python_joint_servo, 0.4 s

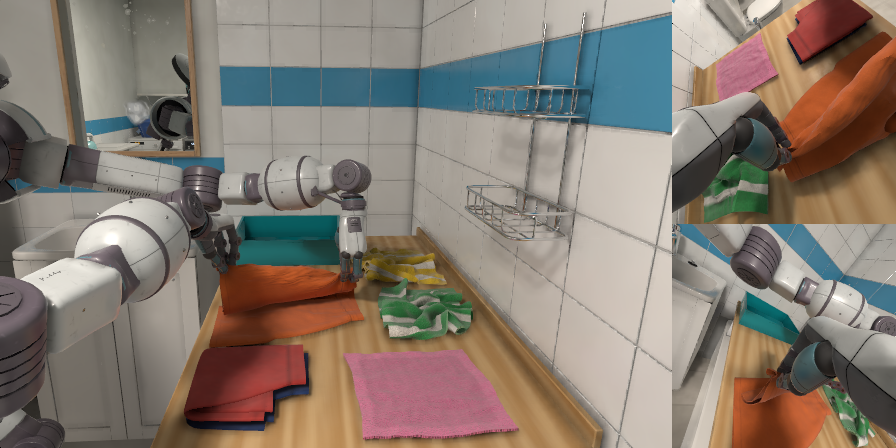R joints 100 44 -80 126 -125 40 -156, 597 90 163, 16 33 -93, 39 84 37, 0, tips 18 44 154, 26 63 154, 6 62 154. L joints 100 23 -58 58 76 -91 -55, 894 154 97, -3 33 -94, -9 94 34, 0, tips 19 -46 153, 27 -66 155, 5 -65 153. Torso joints 412. Base. Camera 732 -986 543, 11 96 -26, 99 -12 1
right.servo_j([1.739, 0.767, -1.394, 2.202, -2.174, 0.692, -2.719])
right.gripper.move(0.000)
right.move_thumb(0.018, 0.044, 0.154)
right.move_index(0.026, 0.063, 0.154)
right.move_middle(0.006, 0.062, 0.154)
left.servo_j([1.748, 0.395, -1.009, 1.015, 1.332, -1.582, -0.966])
left.gripper.move(0.000)
left.move_thumb(0.019, -0.046, 0.153)
left.move_index(0.027, -0.066, 0.155)
left.move_middle(0.005, -0.065, 0.153)
torso.move(0.412)
base.move(0.000, 0.000, 0.000)

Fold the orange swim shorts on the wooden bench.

right.servo_j([1.656, 0.896, -1.425, 2.204, -2.163, 0.518, -2.846])
right.move_thumb(0.024, 0.075, 0.143)
right.move_index(0.029, 0.044, 0.147)
right.move_middle(0.007, 0.055, 0.150)
left.servo_j([1.746, 0.344, -1.044, 0.984, 1.284, -1.574, -0.951])
left.move_thumb(0.024, -0.075, 0.142)
left.move_index(0.029, -0.048, 0.147)
left.move_middle(0.006, -0.058, 0.150)
